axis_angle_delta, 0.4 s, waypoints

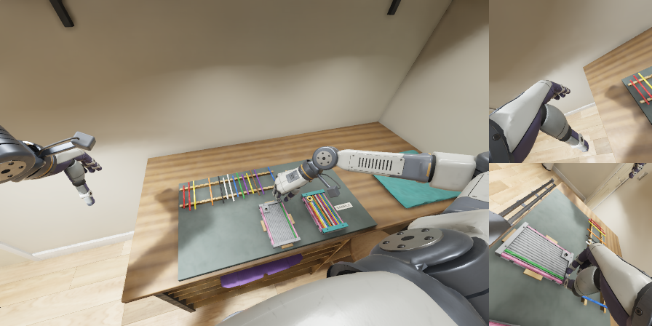R 392 -317 869, 6 -1 -100, 28 96 1, 1, tips 15 35 124, 16 59 126, 6 44 74, -10 40 66, -22 39 59. L 544 201 1069, 0 0 -100, -100 0 0, 96, tips 15 12 123, 21 -106 124, 4 -106 125, -13 -107 122, -28 -104 102. Base. Camera 122 -33 1430, 64 -30 -71, -42 -91 0

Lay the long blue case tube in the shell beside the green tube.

right position: 13.9 -3.8 -0.2; rotation: 0.11 0.88 0.47 3.9; gripper: 0.2; thumb: 0.0 0.0 0.0; index: 0.0 0.0 0.0; middle: 0.0 0.0 -0.1; ring: 0.0 0.0 0.0; little: 0.1 0.0 -0.1
left position: 0.1 -0.1 -0.1; rotation: 0.26 0.95 -0.15 0.1
base: 0.0 0.0 0.0
